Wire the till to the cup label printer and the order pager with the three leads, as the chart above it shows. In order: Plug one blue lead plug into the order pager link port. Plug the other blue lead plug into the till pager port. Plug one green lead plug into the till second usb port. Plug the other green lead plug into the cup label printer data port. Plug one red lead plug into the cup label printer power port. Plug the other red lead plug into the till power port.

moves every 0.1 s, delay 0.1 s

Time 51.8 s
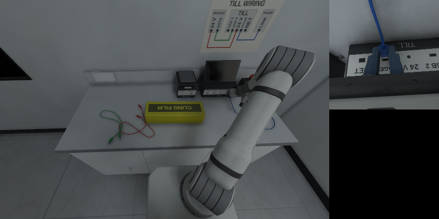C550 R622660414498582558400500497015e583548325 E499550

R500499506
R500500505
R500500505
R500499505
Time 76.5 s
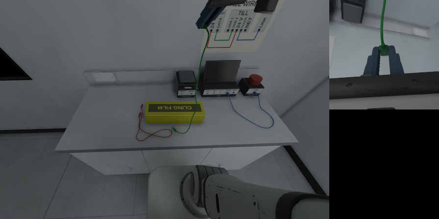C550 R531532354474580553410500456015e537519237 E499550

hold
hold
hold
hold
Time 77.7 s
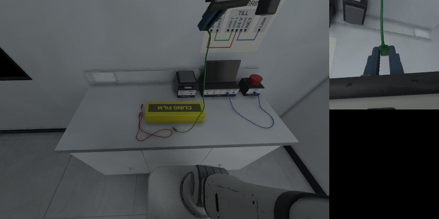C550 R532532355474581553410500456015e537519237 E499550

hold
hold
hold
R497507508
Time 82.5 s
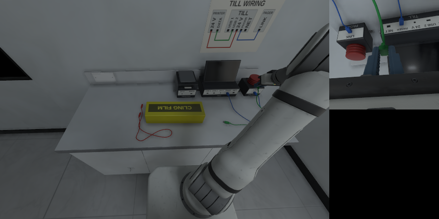C550 R636615388503582558400500506015e573527297 E499550

R460536513500497500500
R460536513500497500500
R461536513500497500500
R462537515500497500500
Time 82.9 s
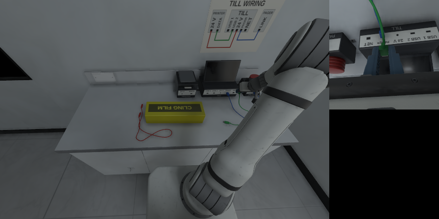C550 R619632394501582558400500502015e570529304 E499550

R464537517500497500500
R467538520
R472538522500498501500
R482531520
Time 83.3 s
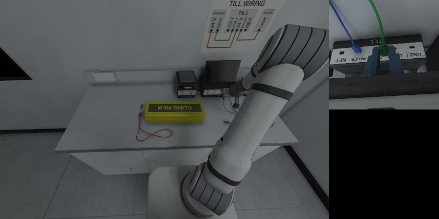C550 R601650403499582557400500498015e569534314 E499550

R492520517
R498509509
hold
R500499500
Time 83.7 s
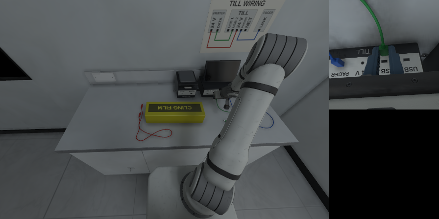C550 R596660409498582557400499496015e570540323 E499550

hold
hold
R501499502500500499500
R501498504501500499500
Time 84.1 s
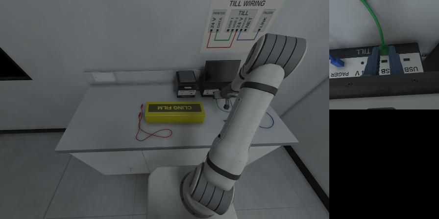C550 R596660410498582557400499496015e570540323 E499550

R501499506
R501499506
R501499506
R500499505
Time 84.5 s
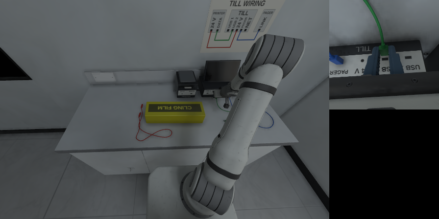C550 R597660412498581558400500496015e570541324 E499550

R500499505
R500500505
R500500505
R500500505
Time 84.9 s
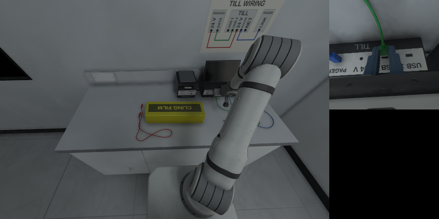C550 R597660414498581558400500496015e570542325 E499550

R500499505
R500499505
R500500505
R499500507
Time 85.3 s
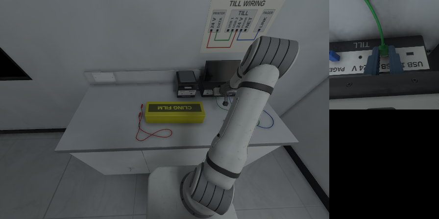C550 R597660416498582558400500497015e570543326 E499550

R499500508
R499500509501500500500
R499500510
R499500512
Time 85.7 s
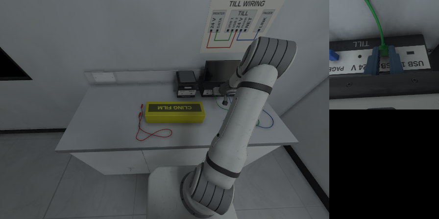C550 R597660418499582558400500497015e570543328 E499550

R499500510
R500501501500500500500
R500500501501500500500
hold
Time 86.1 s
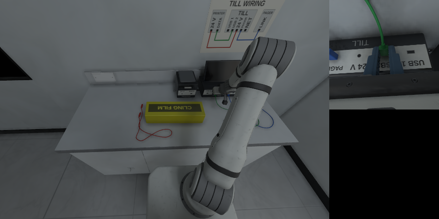C550 R597660418499582557400501497015e569543327 E499550

hold
hold
hold
R500500500
R500500498
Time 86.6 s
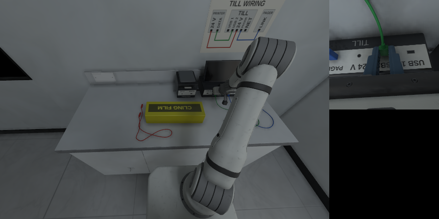C550 R597660418499582558400500497015e570543327 E499550

hold
hold
R500499499500500500500
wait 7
R500499500500500500510
R500500500500500500509
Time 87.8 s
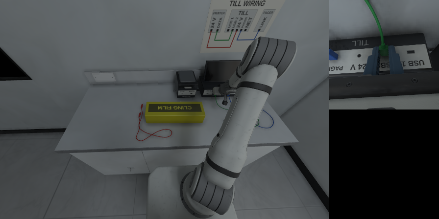C550 R597660418499581558400500497015e570543327 E499550

hold
hold
R500499499
R500494494500498500500
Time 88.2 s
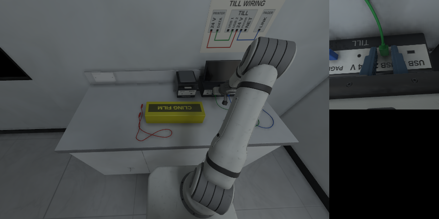C550 R597660418499581558400500497024e570543327 E499550

R500485485500495501500
R501480479499491503500
R502482476497486505500
R503488476496483505500
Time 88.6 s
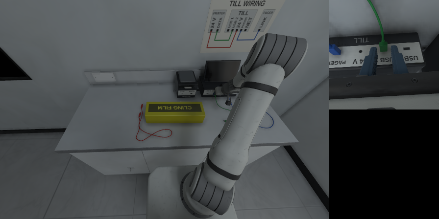C550 R597654413493581558401499490024e570539322 E499550

R504492477496482505493
R505494477496481506500
R506497478495481505500
R506499478495482504500
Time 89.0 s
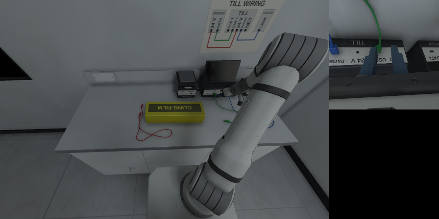C550 R598650404475583550406491468024e576539318 E499550

R506499478495482504500
R507500477495482504500
R508502477494482504500
R507502477494481503500
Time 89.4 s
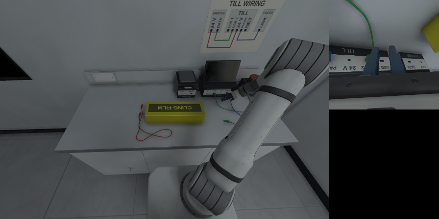C550 R601650393456584532421481441017e582542317 E499550

R508502478494481503500
R509503478494482502500
R509504478494482502500
R508504477494482501500
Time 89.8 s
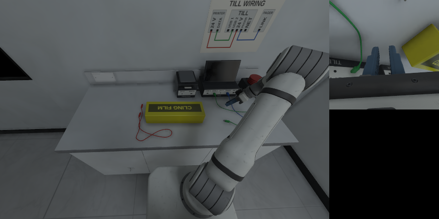C550 R605651383447584511441472424017e587546320 E499550

R509504477494482501500
R508505477493482501500
R508507478493482500500
R506510478494481499500
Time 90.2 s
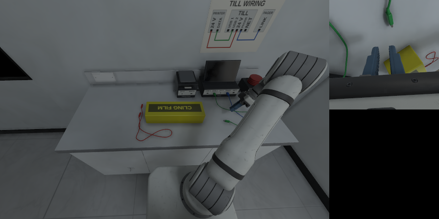C550 R609653373445583488464464414017e590551322 E499550

R504512479494481499500
R500516483495485499500
R496518490496490499500
R495513496498495500500
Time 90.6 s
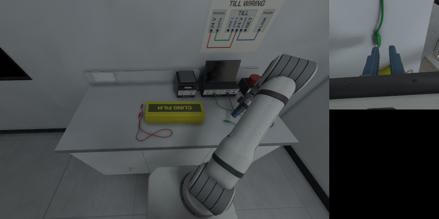C550 R611657365451582469485457411017e590555326 E499550

R498506499499498500500
hold
hold
R499500501501501500500
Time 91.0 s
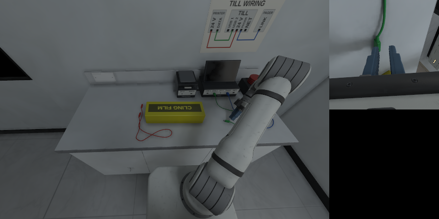C550 R609662363454581463491455411017e590556328 E499550

R496503504501507500500
R493505506500512500500
R493506506499512500500
R495507505500508500500
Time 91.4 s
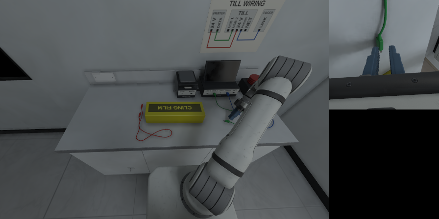C550 R608663364451581468483455412017e591556328 E499550

R497508502500504500500
R499509501
R500508500
R500506500
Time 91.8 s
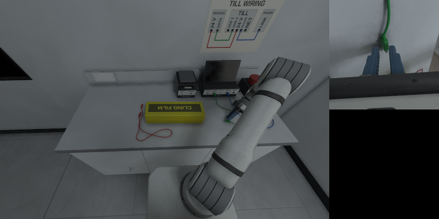C550 R606666366448581472476455414017e591558328 E499550

R499504497
R499503495
R498503494
R498503494
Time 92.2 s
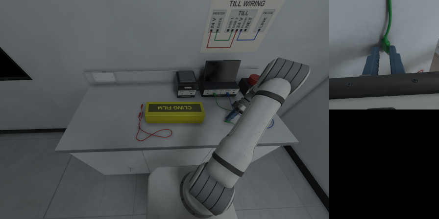C550 R606667365448581472476455414017e592558328 E499550

R499503495
R499503496502500499500
R499503498507500498500
R499502499512500497500
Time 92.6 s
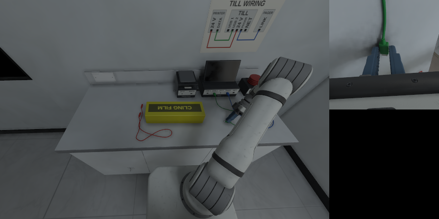C550 R606668363448581472476455414017e592557327 E499550

R500502499515500496500
R501502500514500496500
R500501499509500497500
hold
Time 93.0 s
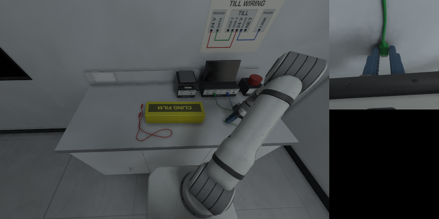C550 R606669363453588489474474407017e590550322 E499550

R500500500
R500500501500500500497
hold
R500500500
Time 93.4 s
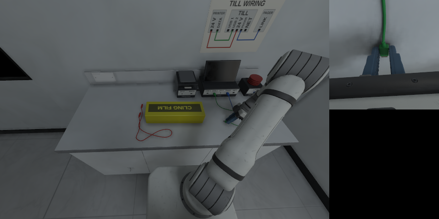C550 R605669362454588491474477406017e590549321 E499550

hold
R500500500501500500500
R500501500506500498500
R500503500512500497500
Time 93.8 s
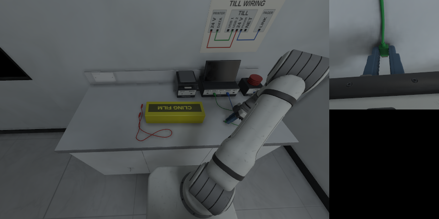C550 R605669363454589493474479406016e589549320 E499550

R500504499515500496500
R500504499514500496500
R500503499508500497500
hold
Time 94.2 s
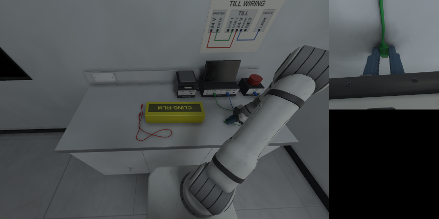C550 R606670363459591511473500404016e589544315 E499550

hold
R500502500500500500492
R500502500500500500492
R500502500499500500492
hold
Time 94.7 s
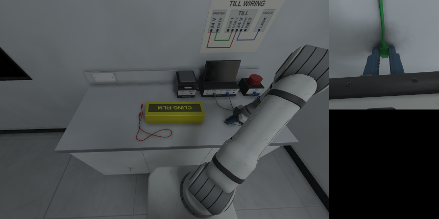C550 R605670363459591512473501404016e588544315 E499550

hold
hold
R499490500
R498477502500501500500
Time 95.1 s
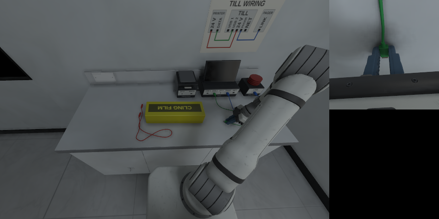C550 R605670362459591512473500404015e588544315 E499550

R493463509500506500500
R488457516500511500500
R484462523501515501500
R481471526501517502500
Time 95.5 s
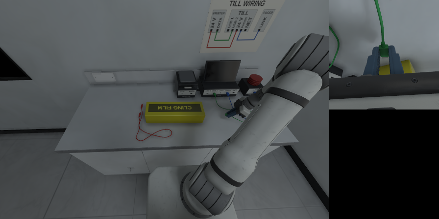C550 R602654368462591517462501408015e581536310 E499550

R480480528501518502500
R480485528500519501500
R479489527500519501500
R479491527501518500500
